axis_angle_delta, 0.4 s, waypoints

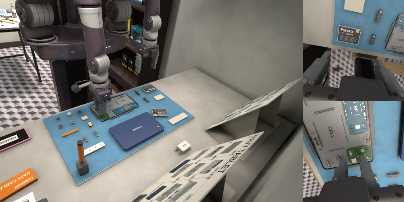R 378 -80 40, 0 0 -100, 100 -1 0, 28. L 306 219 139, 0 0 -100, 0 -100 0, 94. Base. Camera 932 -361 578, -55 58 -60, 64 75 14

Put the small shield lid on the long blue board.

right position: -0.4 -3.9 1.2; rotation: -0.01 0.00 -1.00 31.2
left position: 0.0 0.0 0.0
base: 0.0 0.0 0.0
